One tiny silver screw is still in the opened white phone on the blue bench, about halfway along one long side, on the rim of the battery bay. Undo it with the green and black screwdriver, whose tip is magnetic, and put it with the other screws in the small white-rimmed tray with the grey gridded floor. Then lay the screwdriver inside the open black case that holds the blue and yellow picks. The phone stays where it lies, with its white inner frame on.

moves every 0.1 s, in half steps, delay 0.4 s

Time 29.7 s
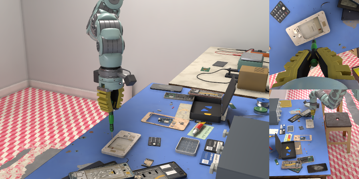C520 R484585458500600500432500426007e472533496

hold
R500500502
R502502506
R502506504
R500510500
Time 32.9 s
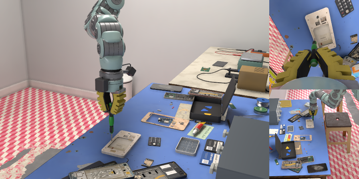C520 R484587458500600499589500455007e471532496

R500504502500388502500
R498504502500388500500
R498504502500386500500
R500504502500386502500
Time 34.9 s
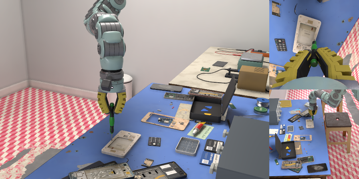C520 R484587457500600499400500494007e471529495

R498494504500508500500
R498494500500546500500
R498498500500586498500
R498498500500606498500
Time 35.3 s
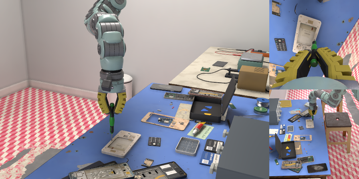C520 R484587457500600500400500493007e471529495

R496500502502610500500
R498500500502612500500
R498500500500612500500
R498498502500612500500
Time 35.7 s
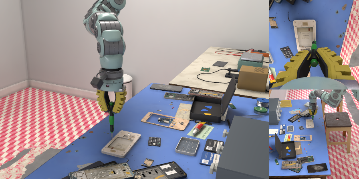C520 R484586457500600500406500534007e470529495

R500498502500612498500
R500500502500612498500
R500500502502612498500
R500500504502612500500e498496500
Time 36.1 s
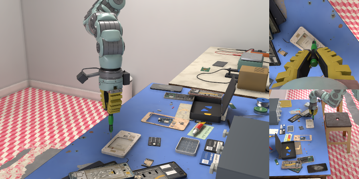C520 R483586457500600500461500592007e470529495

R500500502500612500500
R500500502500612500500
R502500502500610498500
R502500502502612498500
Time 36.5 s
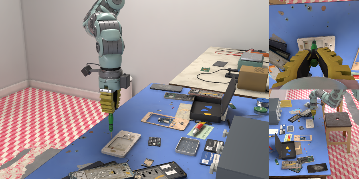C520 R483586458500600500540500591007e470530496

R502500500502612498500
R502498498500612500500
R504498500500612500500
R502498500500612500500
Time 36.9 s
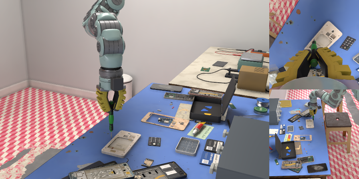C520 R484586458500600500594500534007e470530496

R502500498500612498500
R502500498500612498500
R502498498500612500500
R500498498500612500500
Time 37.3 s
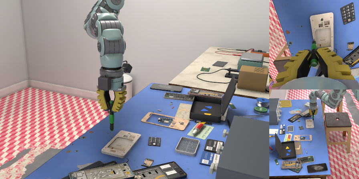C520 R484586458500600500589500454007e471531496

R500500496500610498500
R500500496500610498500
R500500496500612500500
R500500498500612500500
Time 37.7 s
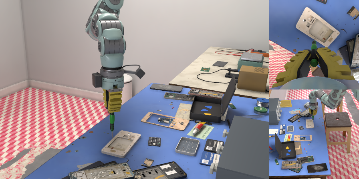C520 R485585458500600500527500404007e472533496

R498500498500604498500
R498500500500566498500
R500500500500526500500
hold
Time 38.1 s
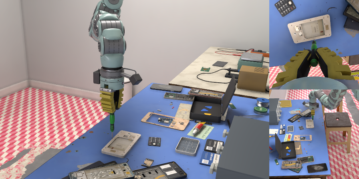C520 R485585457500600500448500414007e474534496

hold
hold
R498500502
R498504502
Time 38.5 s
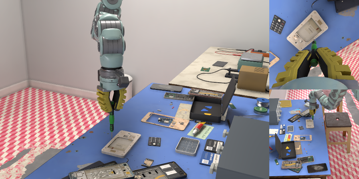C520 R485585457500600500419500442007e476535496

R498510500
R500510500
R500506500
R500504500
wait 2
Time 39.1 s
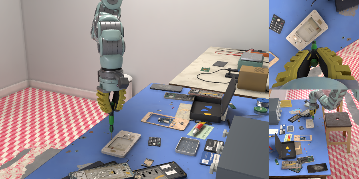C520 R484586457500600500419500441007e476535497

hold
R502502500
R502500500
hold
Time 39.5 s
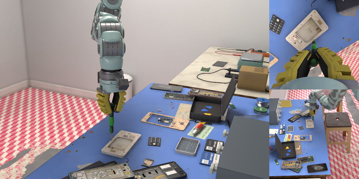C520 R484587457500600500419500441007e476536497

R500500500
hold
R500502500
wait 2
R502504500500454500500
R502504502500410500500
R502504502500390502500
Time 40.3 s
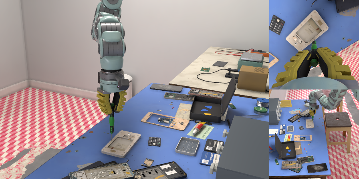C520 R485587457500600500419500441007e476536497

R500504504500388502500
R500504504500386500500
R500504504500386500500
R500504504500388502500
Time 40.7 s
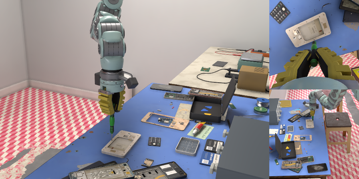C520 R485587457500600500449500414007e475535496

R500504504500388502500
R498504504502386500500
R498504502502386500500
R498504502500388502500
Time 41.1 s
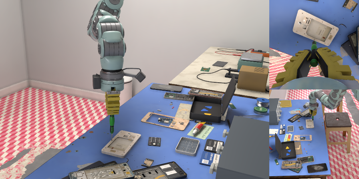C520 R485587457500600499528499404007e473534496

R500504502500388502500
R500504502500386500500
R498504500500386500500
R498504500500388500500
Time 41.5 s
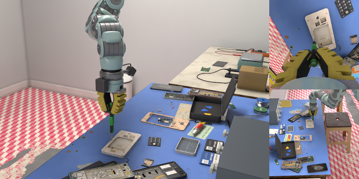C520 R484587458500600500589500455007e472533496

R500504500500388502500
R500504500500386502500
R500504500500386500500
R500504500500386500500
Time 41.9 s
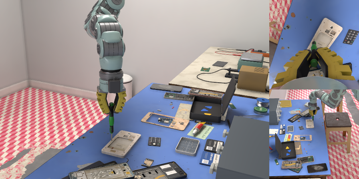C520 R484587457500600500594500534007e471531496

R502506502498388500500
R502506502498388500500
R502504502500386500500
R502504500500386502500
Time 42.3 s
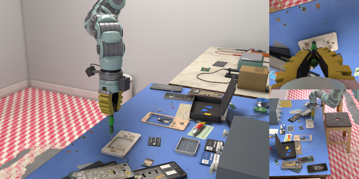C520 R484587457500600500539500592007e471530495

R502506500500386502500
R502506502500388500500
R502504502500388500500
R502504504500388500500
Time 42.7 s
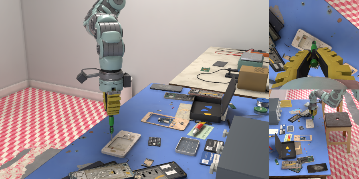C520 R484587457500600500469500595007e471530495

R502506502500394500500
R500506502500432500500
R500504502500474500500
hold
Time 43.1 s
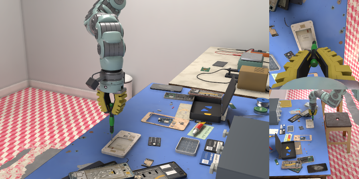C520 R484587457500600500406500533007e471529495

hold
R498498502
R498494502500506500500
R498494500500544500500
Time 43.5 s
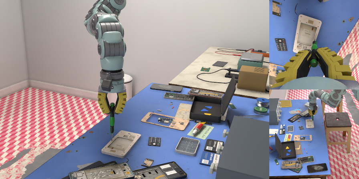C520 R485587457500600500400500494007e471529495

R498496498500586500500
R498498500502608500500
R498500500502612500500
R498500500500612500500
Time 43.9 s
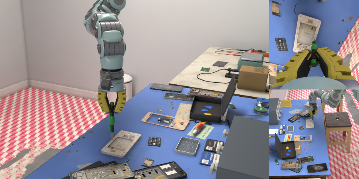C520 R484586457500600500400500499007e471529495

R498498502500610500500
R498498502500610498500
R500500502500612498500
R500500502500612498500
